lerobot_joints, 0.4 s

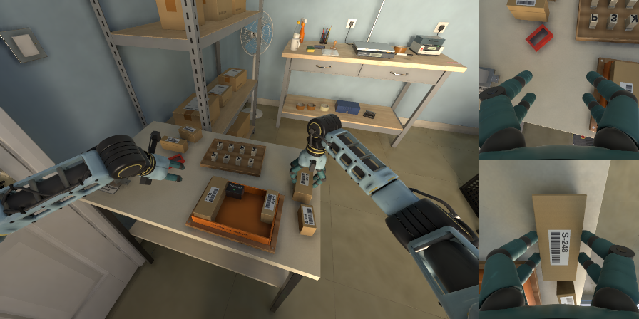R joints 55 32 -44 71 -126 102 -46, 569 -262 871, 0 0 -100, -34 -94 0, 53, tips 19 -34 131, 19 35 131, -19 35 131, -19 -34 131. L joints 64 58 -67 118 49 -76 137, 548 208 959, 59 -3 -81, -18 -98 -9, 74, tips 19 45 131, 19 -45 131, -19 -44 131, -19 45 131. Torso joints 680. Base. Camera 137 -4 1385, 73 -3 -69, -5 -100 0
{"right_j1.pos": 55.5, "right_j2.pos": 31.8, "right_j3.pos": -44.4, "right_j4.pos": 71.4, "right_j5.pos": -125.9, "right_j6.pos": 101.8, "right_j7.pos": -46.1, "right_grip.pos": 47, "right_thumb_x.pos": 18.6, "right_thumb_y.pos": -34.0, "right_thumb_z.pos": 130.5, "right_index_x.pos": 18.6, "right_index_y.pos": 35.0, "right_index_z.pos": 130.8, "right_middle_x.pos": -18.6, "right_middle_y.pos": 34.7, "right_middle_z.pos": 130.8, "right_ring_x.pos": -18.6, "right_ring_y.pos": -34.4, "right_ring_z.pos": 131.0, "left_j1.pos": 64.4, "left_j2.pos": 57.6, "left_j3.pos": -66.8, "left_j4.pos": 118.1, "left_j5.pos": 49.3, "left_j6.pos": -75.9, "left_j7.pos": 137.0, "left_grip.pos": 66, "left_thumb_x.pos": 18.7, "left_thumb_y.pos": 45.0, "left_thumb_z.pos": 130.9, "left_index_x.pos": 18.6, "left_index_y.pos": -44.7, "left_index_z.pos": 131.2, "left_middle_x.pos": -18.6, "left_middle_y.pos": -44.4, "left_middle_z.pos": 131.0, "left_ring_x.pos": -18.6, "left_ring_y.pos": 44.6, "left_ring_z.pos": 131.2, "t1.pos": 679.7, "forward.pos": 0.0, "left.pos": 0.0, "turn_left.pos": 0.0}

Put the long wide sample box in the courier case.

{"right_j1.pos": 61.6, "right_j2.pos": 33.4, "right_j3.pos": -45.1, "right_j4.pos": 76.7, "right_j5.pos": -120.8, "right_j6.pos": 109.3, "right_j7.pos": -45.7, "right_grip.pos": 34, "right_thumb_x.pos": 18.6, "right_thumb_y.pos": -18.5, "right_thumb_z.pos": 127.5, "right_index_x.pos": 18.6, "right_index_y.pos": 8.9, "right_index_z.pos": 124.8, "right_middle_x.pos": -18.6, "right_middle_y.pos": 8.6, "right_middle_z.pos": 124.8, "right_ring_x.pos": -18.6, "right_ring_y.pos": -9.2, "right_ring_z.pos": 125.3, "left_j1.pos": 64.3, "left_j2.pos": 57.7, "left_j3.pos": -66.8, "left_j4.pos": 118.2, "left_j5.pos": 49.2, "left_j6.pos": -75.8, "left_j7.pos": 137.0, "left_grip.pos": 66, "left_thumb_x.pos": 18.8, "left_thumb_y.pos": 45.5, "left_thumb_z.pos": 130.8, "left_index_x.pos": 18.6, "left_index_y.pos": -44.9, "left_index_z.pos": 131.2, "left_middle_x.pos": -18.6, "left_middle_y.pos": -45.5, "left_middle_z.pos": 130.9, "left_ring_x.pos": -18.6, "left_ring_y.pos": 44.8, "left_ring_z.pos": 131.2, "t1.pos": 680.4, "forward.pos": 0.0, "left.pos": 0.0, "turn_left.pos": 0.0}
